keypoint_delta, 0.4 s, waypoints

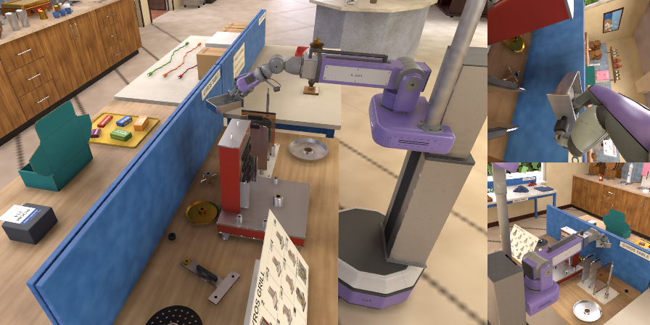R -31 645 1385, -40 77 50, -82 -5 -57, 29, tips 18 23 122, 27 66 123, 8 67 122, -8 28 65, -17 31 56. Base. Camera 1021, 0 59 81, 100 1 0

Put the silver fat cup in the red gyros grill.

R502499500486499490510500506t507544477i493474492m497479490r500500498l500500501 B450513501
